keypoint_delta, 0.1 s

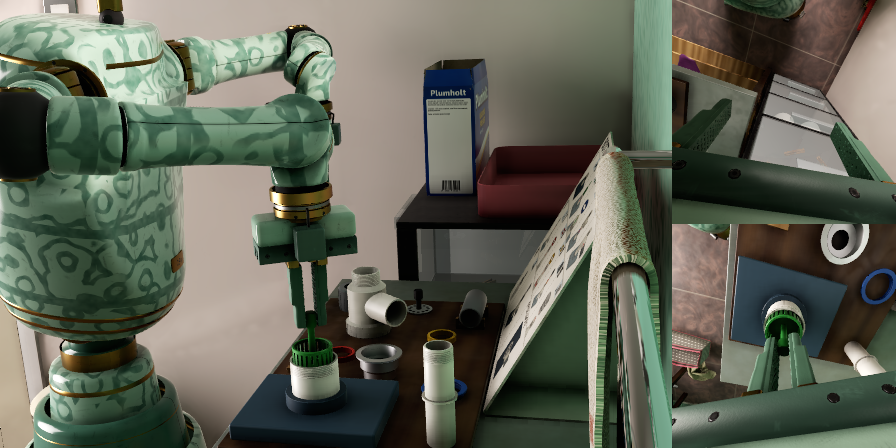R -53 373 989, 0 100 -1, 98 0 21, 13. L -54 360 1588, 0 100 0, 14 0 99, 110. Base. Camera 514, -2 26 97, 100 6 0

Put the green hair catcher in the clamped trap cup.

R500525500505499501496499499 L500500500500500500500500500
